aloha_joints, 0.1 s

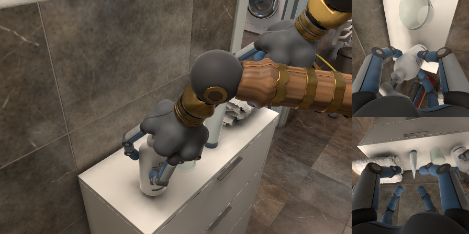R joints 52 83 -85 130 58 -95 36, 657 -199 235, 49 -6 -87, 70 62 35, 71, tips 0 -46 178, 45 0 179, 0 45 178, -45 0 179. L joints -73 74 91 109 -57 -72 7, 742 50 114, 47 0 -88, -63 -71 -33, 63, tips 0 39 178, 43 0 178, -1 -43 178, -40 0 178. Torso joints 265. Camera 401 393 565, 52 -63 -57, -75 -66 3
[-1.268, 1.289, 1.588, 1.902, -1.001, -1.251, 0.120, 0.32, 0.000, 0.039, 0.178, 0.043, 0.000, 0.178, -0.001, -0.043, 0.178, -0.040, 0.000, 0.178, 0.915, 1.450, -1.476, 2.275, 1.015, -1.656, 0.628, 0.37, 0.000, -0.046, 0.178, 0.045, 0.000, 0.179, 0.000, 0.045, 0.178, -0.045, 0.000, 0.179, 0.265]

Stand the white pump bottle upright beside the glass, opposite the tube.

[-1.270, 1.278, 1.596, 1.900, -0.989, -1.244, 0.121, 0.25, 0.000, 0.020, 0.169, 0.014, 0.000, 0.166, 0.001, -0.016, 0.166, -0.013, 0.000, 0.165, 0.915, 1.450, -1.476, 2.275, 1.014, -1.655, 0.628, 0.37, 0.000, -0.046, 0.178, 0.045, 0.000, 0.179, 0.000, 0.046, 0.179, -0.045, 0.000, 0.179, 0.265]
